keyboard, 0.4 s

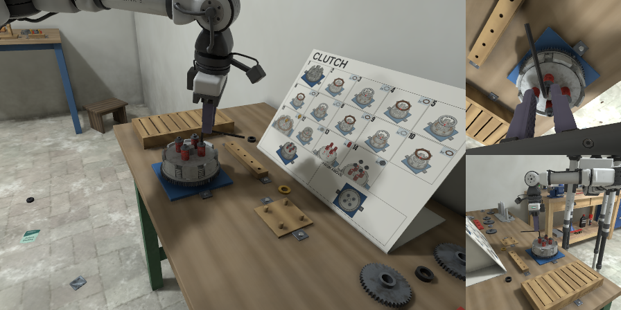R -39 250 549, -7 99 13, -13 12 -98, 20. Base. Camera 392, 3 51 86, 100 -5 0

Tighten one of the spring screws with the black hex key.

> a4 f18 w1 k6 j1
